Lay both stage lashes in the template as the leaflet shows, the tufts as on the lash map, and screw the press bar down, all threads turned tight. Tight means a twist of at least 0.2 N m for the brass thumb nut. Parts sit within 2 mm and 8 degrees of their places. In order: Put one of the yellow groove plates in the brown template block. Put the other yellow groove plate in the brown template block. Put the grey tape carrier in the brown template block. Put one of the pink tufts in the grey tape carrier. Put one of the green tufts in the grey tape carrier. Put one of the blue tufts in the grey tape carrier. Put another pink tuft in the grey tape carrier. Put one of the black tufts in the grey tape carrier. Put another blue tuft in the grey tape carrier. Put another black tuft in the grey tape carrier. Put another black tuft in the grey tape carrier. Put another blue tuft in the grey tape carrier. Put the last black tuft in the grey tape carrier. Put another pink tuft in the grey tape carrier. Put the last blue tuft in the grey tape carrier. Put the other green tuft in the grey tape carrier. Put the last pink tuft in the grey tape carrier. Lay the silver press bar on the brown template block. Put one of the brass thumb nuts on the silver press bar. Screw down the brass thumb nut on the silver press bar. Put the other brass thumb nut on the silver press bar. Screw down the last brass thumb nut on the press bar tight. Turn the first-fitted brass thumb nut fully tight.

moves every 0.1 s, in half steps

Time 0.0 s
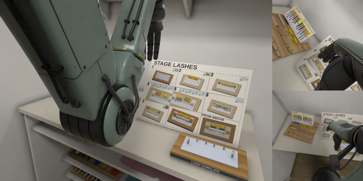C519 R506521391500600500515500599115t519487648i527625649m505626650r484626645e485533314

hold
Rm500498500
Ri497500500m500477498r500488501
Ri495500500m501448482r500451492
Ri493500499m502436455r502430465
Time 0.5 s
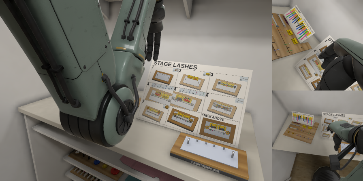C519 R506521391500600500515500599098t519487648i523624649m506584639r483591643e485533314

Rm502454450r503441438
Rm502481465r503473445
Rr501495471
Rm500499493r500500491
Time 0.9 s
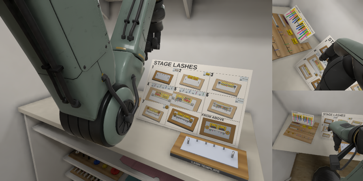C519 R506521391500600500515500599081t520487647i520621650m508553595r486548581e485533314

Rm500500494r500500498
R500496500m500500496
R500482500e500482500
R500466500e499464497
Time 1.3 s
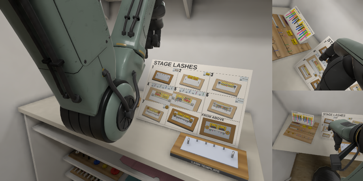C519 R506518391500600500515500599081t520487647i520621650m508553590r486548580e485531314

R500454500e500456500
R498448499e504454506
R500450500e503456508
R500458500e501460503
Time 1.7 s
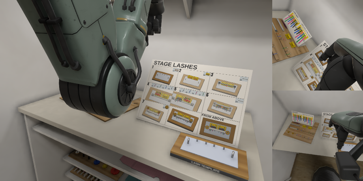C519 R506507390500600500515500599081t520487647i520621650m508553590r486548580e485521315

R500462500e500462500
R500462500e500462500
R500468500e498464495
R500482500e495474488
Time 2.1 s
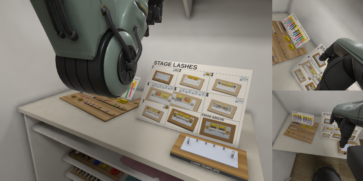C519 R506500391500600500515500599081t520487647i520621650m508553590r486548580e485513315

hold
hold
hold
hold
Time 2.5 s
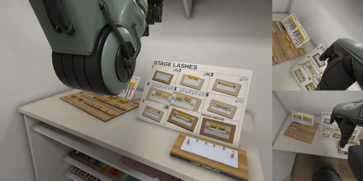C519 R506500391500600500515500599081t520487647i520621650m508553590r486548580e485511313

R501502498i500501500
R502514492500504500500t500503501i500497500
R504530484500510500500t500507501i500493500
R505550473500520500500t500510501i500491500
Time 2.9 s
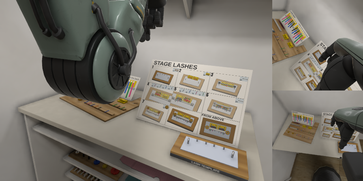C519 R506505388500600500521500598072t520492649i520615650m508553590r486548580e483513310

R507566465500530500500t500511500i500491500
R508580459501540498500t500510500i500490500
R508588457501548498500t500510500i500490498
R509588455500552500500t500510500i500489492
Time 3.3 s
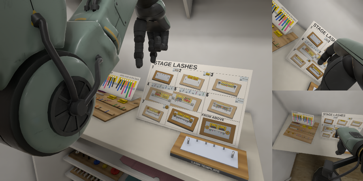C519 R508523379500600500551500586053t520505649i520601649m508553590r486548580e473519291

R509588455500552500500t500510495i501490486
R508584459501546498500t501511488i502491483
R508578462499540497500t501510484i502492489
R507566468499532497500t501507487i501491495
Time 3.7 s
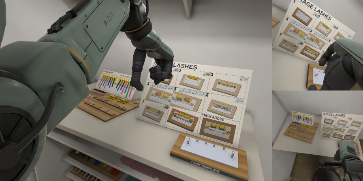C519 R510541370500600500577500564032t521520635i522588631m508553590r486548580e467520274

R505554473500524500500t501507491i501490499
R504540479500516500500t501508496i501495500
R503528486500508500500t501510498i501495500
R501516494500504500500
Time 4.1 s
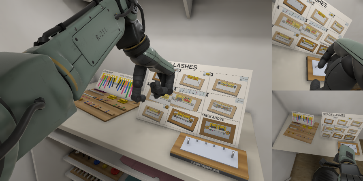C519 R511549366499600500583500556017t522530629i523580631m508553590r486548580e465519268

Rt500503500
Rt500501500
Rt500502500
Rt500499499i500498499
Rt500503498i500495498m500500498r500501498 B500500504
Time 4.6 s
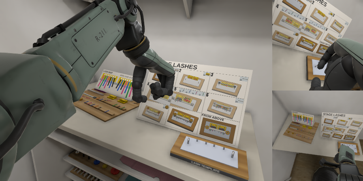C519 R511549366500600500583500555013t522533629i524578630m508553590r486548580e465519267

Rt500500499i499500500m500499500r500501500 B500500510
Rt500503500i500499500m500500499r500500499 B500500517
Rt500500501i500502501m500500501r500500501 B500500523
B500500530
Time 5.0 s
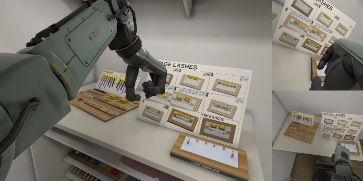C519 R505549368500600500580500560011t522535628i524577630m508552589r486549579e464519267

Rr500500501 B500500536
B500500542
B500500547
B500500552
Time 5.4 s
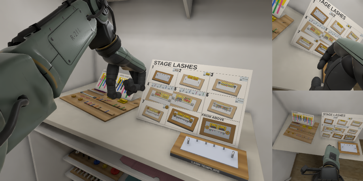C519 R489549373500600500571500570012t522534629i524578630m508552590r486549580e463519267

R497500501 B500500556
B500500559
B500500562
R500500500500498500500 B500500564
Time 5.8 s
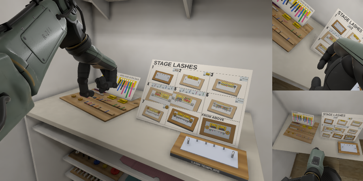C519 R467549375500600500557500582012t522534629i524578630m508552590r486549580e461519267

B500500566
B500500567
B500500567
B500500566
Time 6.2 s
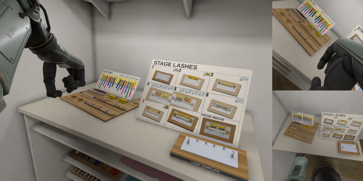C519 R442549373500600500538500593012t522534629i524578630m508552590r486549580e459519266

B500500564
B500500562
B500500559
B500500556
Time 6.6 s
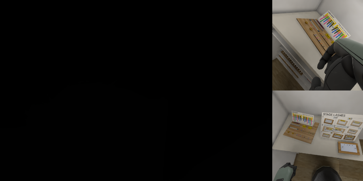C519 R420549367500600500519500598012t522534629i524578630m508552590r486549580e458519265

B500500552
B500500548
B500500543
B500500537
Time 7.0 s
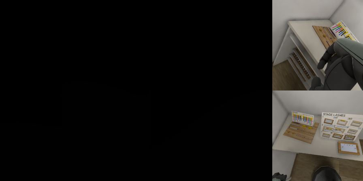C519 R405549359500600500505500600012t522534629i524578630m508552590r486549580e457519263

R502498501 B500500530
B500500524
R502500501 B500500518
R502500501500502500500 B500500511
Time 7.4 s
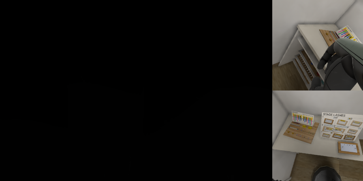C519 R399549355500600500498500600012t522534629i524578630m508552590r486549580e456519263

hold
B503500496
B509500488
B516500479
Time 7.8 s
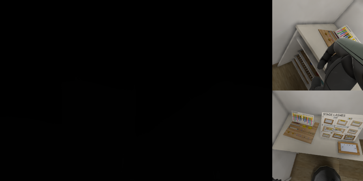C519 R399549358500600500501500600012t522534629i524578630m508552590r486549580e455519264

R498502504 B522499470
B528499463
B533499458
B538498452
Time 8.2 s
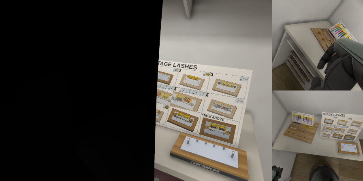C519 R402549375500600500513500599012t522534629i524578630m508552590r486549580e447519273

B542498446
R501502503 B545498443
B547497439
B549497436
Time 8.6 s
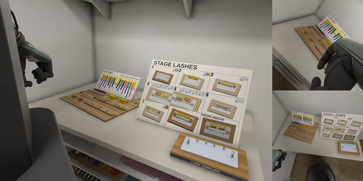C519 R411549399500600500531500595012t522534629i524578630m508552590r486549580e437519291

B550497437
B550497436
B548497437
B547497440
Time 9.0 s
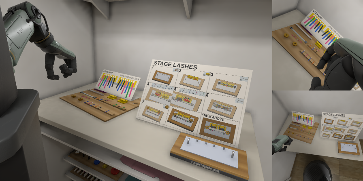C519 R425549423500600500549500587012t522534629i524578630m508552590r486549580e429519312

B545497444
B541498448
B536498454
B532498459
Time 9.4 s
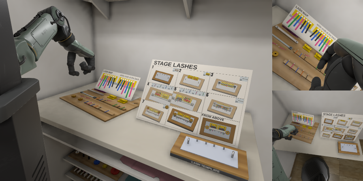C519 R440549440500600500563500578012t522534629i524578630m508552590r486549580e426519330

B527498466
B521499475
B515499483
R496498498 B508499489
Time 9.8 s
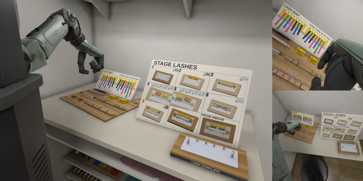C519 R447549448500600500568500573012t522534629i524578630m508552590r486549580e425519341

hold
hold
hold
hold
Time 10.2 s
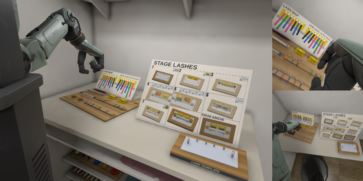C519 R447549447500600500568500573012t522534629i524578630m508552590r486549580e425519341

hold
hold
hold
hold
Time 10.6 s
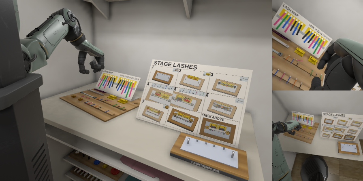C519 R447549448500600500568500573012t522534629i524578630m508552590r486549580e425519341

R512508508 B500500500
R528520521
R543532531
R556542540500498500500
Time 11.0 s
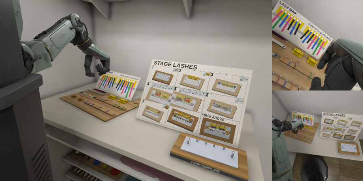C519 R454555453499600499568501573012t522534629i524578630m508552590r486549580e425519345

R569552549
R577558555501498498500
R580560559503496499500
R580560559
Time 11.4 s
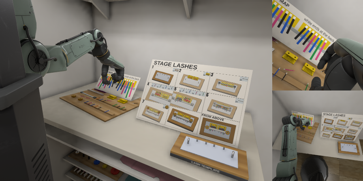C519 R472568465499600499566501575012t522534629i524578630m508552590r486549580e428519357

R572556553
R562552545502498496500
R548548534
R531546523
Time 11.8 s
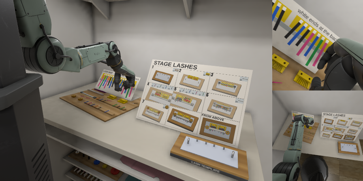C519 R484579474499600499566501575012t522534629i524578630m508552590r486549580e433518369

R515540510
R505530503
R500516500
hold
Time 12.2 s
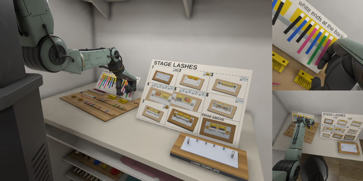C519 R486585475500600500566500575012t522534629i524578630m508552590r486549580e435517371

hold
R493512501507500495500
R486524502514500489500
R486528502513500488500
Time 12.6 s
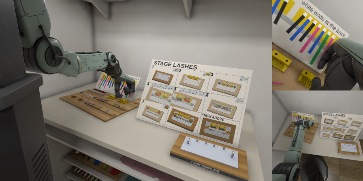C519 R484588476505600506566492575012t522534629i524578630m508552590r486549580e433518369

R490522502509498491500
R495518502
R500516500503500499500
R500516500
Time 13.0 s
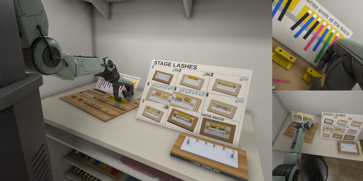C519 R483592476508599509565488575012t522534629i524578630m508552590r486549580e432518367

R498518499
R496510495496500503500
R493504492493500505500
R491502491492500507500
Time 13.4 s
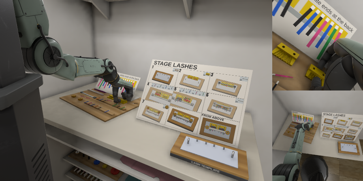C519 R482595475505600506565492576012t522534629i524578630m508552590r486549580e432518368

R493502492491500509500
R499502497491500509500
R504500505493500505500
hold
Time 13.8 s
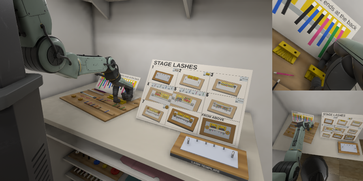C519 R481595475500600501565499576012t522534629i524578630m508552590r486549580e433518370

hold
hold
Rt500502500i500498500
Rt500505500i500495500
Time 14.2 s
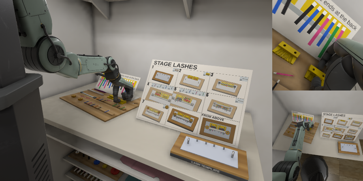C519 R481595474500600501565499576010t522535629i524577630m508552590r486549580e434517371

hold
Ri501495500
Ri501495500
R500500500t500501500i501495500
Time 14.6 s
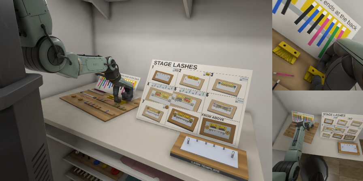C519 R481595474500600500565499576004t522539629i525571631m508552590r486549580e434517371

Rt500499500i499500500
Rt500500499i500498499m500500499r500500499
Rt501503497i501496497m500500496r500500496
Rt501506497i501494497
Rm500500496r500500496
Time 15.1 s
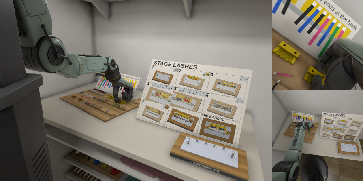C519 R481595475500600500565500576003t523539628i524569630m508552586r486549576e434517371

Rt500507498i501493497m500500496r500500497
Rm500500496r500500497
Rm500500496r500501497
Rm500500496r500501497
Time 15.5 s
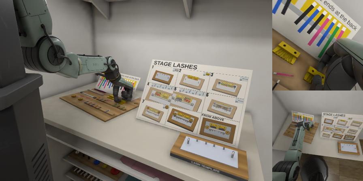C519 R481595475500600501565499576003t522539628i524569631m508553581r486549572e434517371

R500498500
R500484500m500500497r500501497
R500468496
R501454476m500501498r500501497
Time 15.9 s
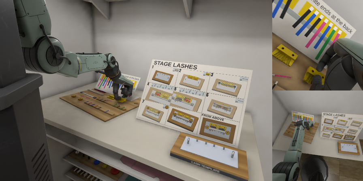C519 R482590474500600501565499576003t522539628i524569631m508553577r486551569e433518370

R503448450500498500500
R506454418500496500500
R509464395499496502500
R514470384499496502500
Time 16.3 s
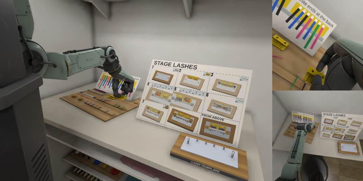C519 R483580454500600501563499577003t522539628i524569631m508554576r486551567e427520354

R523472386500496500500
R540482399498496499500
R560490414497496501500
R572496425497496501500
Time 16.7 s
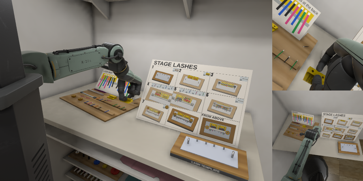C519 R494576433500600501561499579003t522539628i524569631m508554576r486551567e419519344

R578502432498494499500
R581502434498494499500
R582500432498496499500
R586498429498496499500
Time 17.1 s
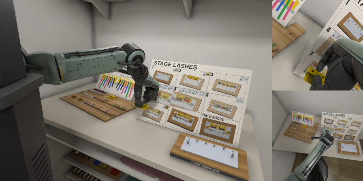C519 R512576418500600501557499582003t522539628i524569631m508554576r486551567e421519349

R590500425498496499500
R593502424498494499500
R595502425498494499500
R596500423498496499500
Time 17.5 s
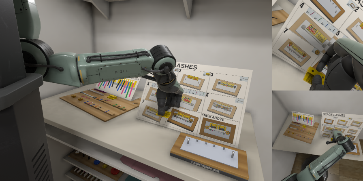C519 R533577401500600502553499585003t522539628i524569631m508554576r486551567e434519353

R594498422498496499500
R593498424498496499500
R593500424498496499500
R590500425498496499500
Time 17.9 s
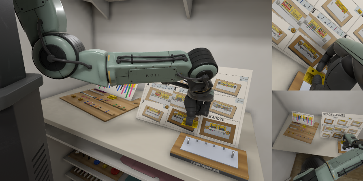C519 R554577384500600502550499586003t522539628i524569631m508554576r486551567e454516352

R585498431498496499500
R574500439
R559506451
R544512462498498499500
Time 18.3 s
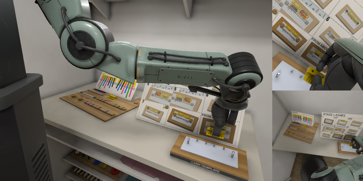C519 R569578371500600501549499587003t522539628i524569631m508554576r486551567e473508348

R524520479
R510522494
R501514498
hold
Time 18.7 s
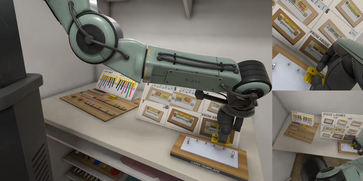C519 R571582369500600501548499588003t522539628i524569631m508554576r486551567e478505347

hold
R499500502
hold
hold
R502504501500502500500
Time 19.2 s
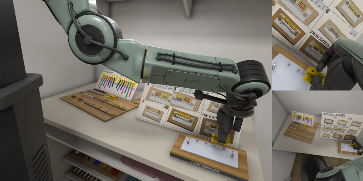C519 R571582369500600501548499588003t522539628i524569631m508554576r486551567e478505347

R504512502503504499500
R504518505504504500500
R504518505504504502500
R504516502
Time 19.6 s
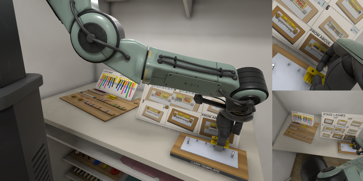C519 R572585370499600503551498586003t522539628i524569631m508554576r486551567e479504347

R502514501
R500512500501502498500
R500510500
R498508499500500500500t501506498i502492496m500501499r500501500
